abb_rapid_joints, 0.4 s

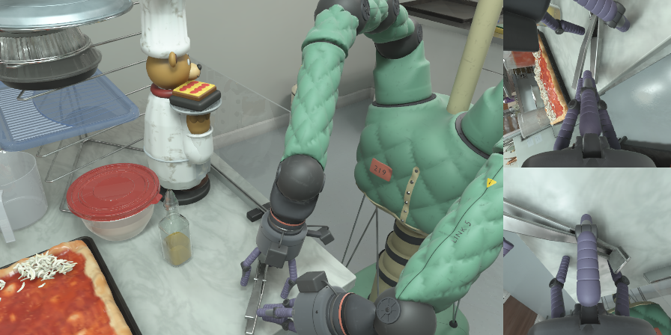R joints -23 65 12 62 -38 48 36, 642 76 15, 17 -10 -98, 22 -96 14, 78. L joints 18 60 3 70 -130 -50 9, 702 160 49, 31 -76 -58, -79 14 -60, 5. Torso joints 260. Camera 973 503 639, -47 -68 -56, -83 56 1
T_ROB_R: MoveAbsJ [-23.2,65.3,12.3,61.7,-38.5,48.3,35.7], vmax, fine, tool0;
T_ROB_R: g_MoveTo 77.9;
T_ROB_L: MoveAbsJ [18.2,60.2,2.6,70.2,-130.5,-49.8,9.0], vmax, fine, tool0;
T_ROB_L: g_MoveTo 5.1;
Set_torso [260.3];

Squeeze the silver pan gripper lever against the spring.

T_ROB_R: MoveAbsJ [-23.4,65.9,12.6,59.7,-38.5,51.1,48.8], vmax, fine, tool0;
T_ROB_L: MoveAbsJ [17.8,59.2,2.3,70.6,-131.3,-50.7,10.2], vmax, fine, tool0;
T_ROB_L: g_MoveTo 0.0;
